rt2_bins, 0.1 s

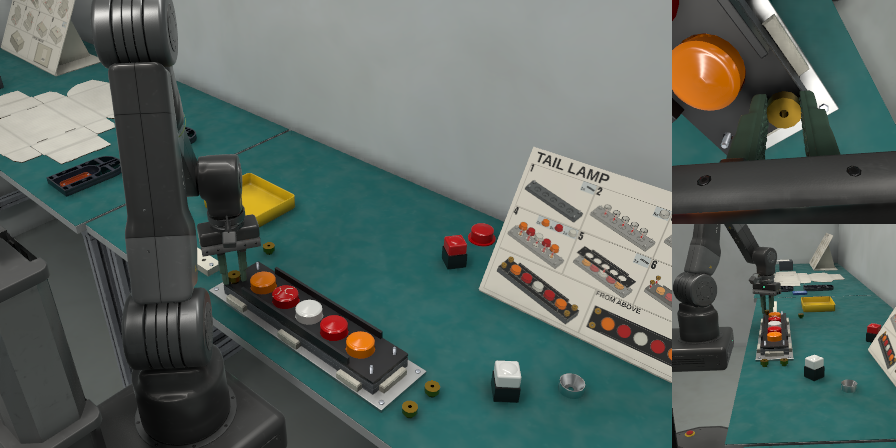R 313 174 54, 0 0 -100, -86 51 0, 24. Base. Camera -335 -735 902, 60 58 -55, 69 -73 -2

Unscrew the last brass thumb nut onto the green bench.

0 128 128 128 128 128 170 255 128 128 128
